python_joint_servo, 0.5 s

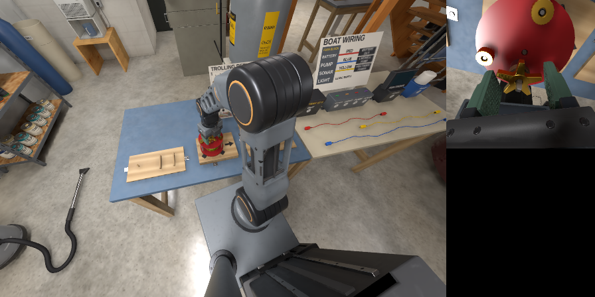R joints -6 11 126 0 42 167, 409 36 974, 0 0 -100, 33 -94 0, 57. Torso joints 522. Base. Head -22 58. Camera 4 141 1536, 49 -20 -85, -37 -93 0
arm.servo_j([-0.102, 0.197, 2.204, 0.005, 0.740, 2.906])
arm.gripper.move(0.057)
torso.move(0.522)
base.move(0.000, 0.000, 0.000)
head.move(-0.383, 1.013)

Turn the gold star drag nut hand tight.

arm.servo_j([-0.102, 0.200, 2.202, 0.005, 0.740, 2.788])
arm.gripper.move(0.066)
